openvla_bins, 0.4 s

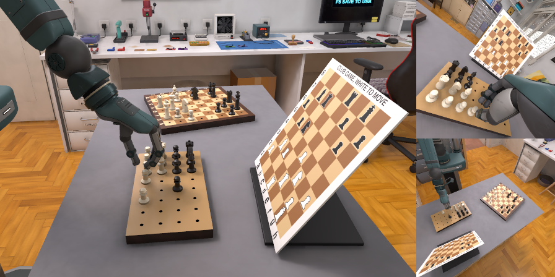R -134 44 670, 0 89 46, 98 10 -20, 12, tips 15 33 125, 24 61 126, 7 61 125. Camera 1274, 0 -89 -46

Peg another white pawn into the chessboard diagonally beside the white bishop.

129 144 137 128 128 128 33 128 128 128 128 128 128 128 128 128
